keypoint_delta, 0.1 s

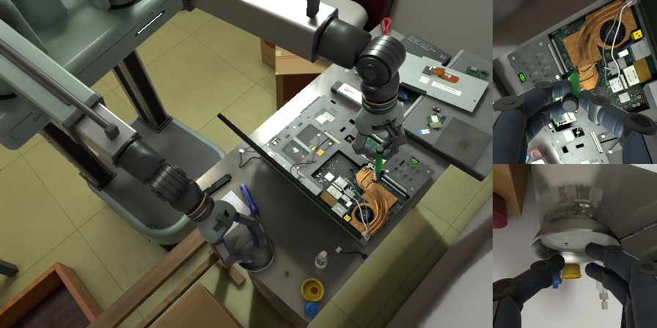R -60 792 220, 61 71 -36, 50 1 87, 20, tips 0 -19 146, 12 18 147, -12 18 147. L 215 690 394, 17 98 -13, -96 14 -26, 6, tips 0 11 145, 12 -11 146, -12 -13 146. Camera 828, -8 87 48, 100 10 0

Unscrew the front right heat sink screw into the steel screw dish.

R500500500498500496503500504t500500500i500500500m500500500 L497504499514497490487504509t500485493i500511495m500514494
